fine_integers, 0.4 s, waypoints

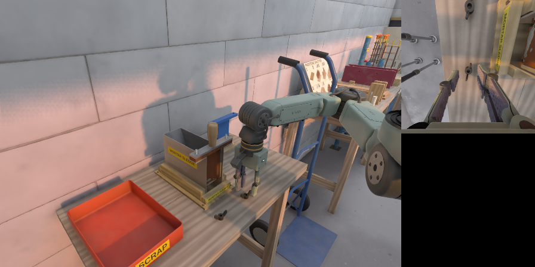R 558 34 44, 0 0 -100, 100 1 0, 39. Base. Camera 252 545 527, 64 -63 -45, -70 -71 0
55790,3418,4367,-22133,-22263,-33,3923,0,0,0

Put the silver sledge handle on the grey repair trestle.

55802,4995,18776,-22138,-22229,7,4422,0,-20,-1
